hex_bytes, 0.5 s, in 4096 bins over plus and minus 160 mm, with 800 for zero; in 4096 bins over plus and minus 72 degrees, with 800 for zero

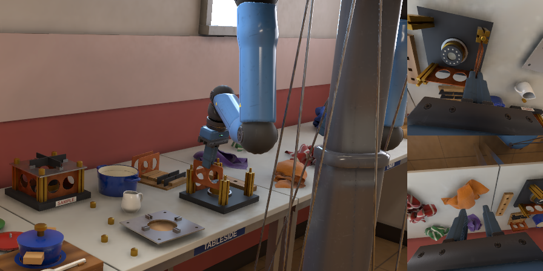R 455 384 1857, -35 91 23, -55 0 -84, 34. L 48 474 1647, -13 99 11, -65 -1 -76, 3. Base. Camera 613, 2 23 97, 100 -7 0

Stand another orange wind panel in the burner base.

800800800800800800A438518029EF800800800FFF800800800
